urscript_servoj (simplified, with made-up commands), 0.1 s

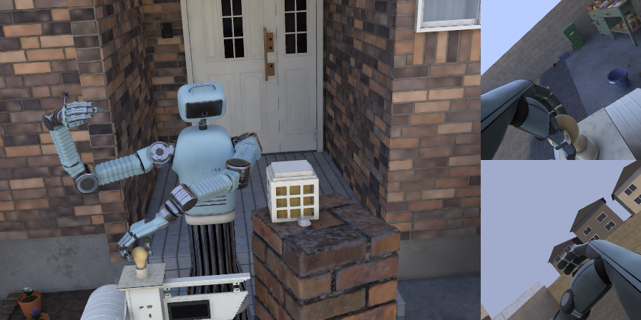R joints 34 72 44 94 -63 70 -118, 368 -341 1738, -2 100 -3, 95 3 32, 108, tips 16 23 126, 25 155 127, 7 155 127, -11 156 122, -28 156 103. L joints 91 11 -63 38 115 -59 -48, 581 -216 1295, 1 0 -100, -12 99 0, 47, tips 16 -58 128, 26 -121 127, 7 -122 128, -12 -117 123, -28 -119 106. Torso joints 638. Camera 2030 88 2122, -94 3 -34, 5 100 -6
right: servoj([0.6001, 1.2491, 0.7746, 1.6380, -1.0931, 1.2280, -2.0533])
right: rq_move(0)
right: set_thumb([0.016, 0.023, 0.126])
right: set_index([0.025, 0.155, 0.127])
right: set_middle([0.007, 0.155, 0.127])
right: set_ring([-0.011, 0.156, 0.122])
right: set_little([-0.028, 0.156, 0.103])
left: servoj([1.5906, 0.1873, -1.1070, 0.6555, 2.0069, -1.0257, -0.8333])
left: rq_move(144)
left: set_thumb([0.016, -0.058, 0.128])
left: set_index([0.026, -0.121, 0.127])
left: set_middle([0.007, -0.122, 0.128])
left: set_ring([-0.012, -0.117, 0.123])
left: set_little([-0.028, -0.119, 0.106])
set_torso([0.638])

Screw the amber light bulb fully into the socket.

right: servoj([0.6003, 1.2488, 0.7742, 1.6370, -1.0933, 1.2282, -2.0541])
left: servoj([1.5862, 0.2025, -1.1170, 0.6911, 1.9948, -1.0050, -0.7962])
left: rq_move(177)
left: set_thumb([0.016, -0.059, 0.128])
left: set_index([0.026, -0.120, 0.127])
left: set_middle([0.007, -0.121, 0.128])
left: set_ring([-0.012, -0.116, 0.123])
